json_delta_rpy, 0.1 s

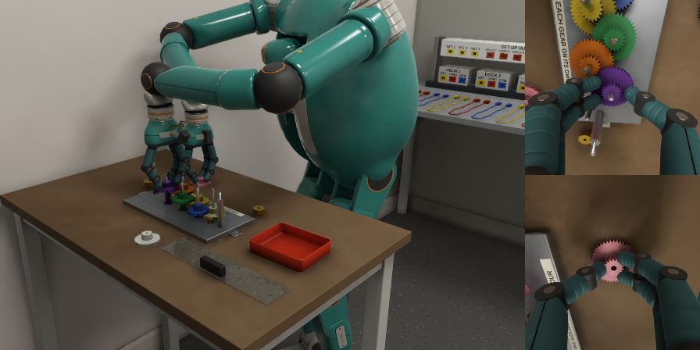R 379 -11 24, -1 0 -100, -91 -41 1, 11, tips 0 -15 145, 12 13 146, -12 12 146. L 493 101 72, -1 0 -100, 91 41 -1, 27, tips 0 23 146, 12 -21 147, -12 -21 146. Base. Camera 741 1223 506, -38 -86 -35, -92 40 0

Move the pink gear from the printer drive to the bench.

{"right": {"grip": 0.00, "thumb": {"thumb_x": 0.0, "thumb_y": -2.0, "thumb_z": 1.0}, "index": {"index_x": 0.0, "index_y": 2.0, "index_z": 1.0}, "middle": {"middle_x": 0.0, "middle_y": 2.0, "middle_z": 1.0}}, "left": {"grip": 0.14}}
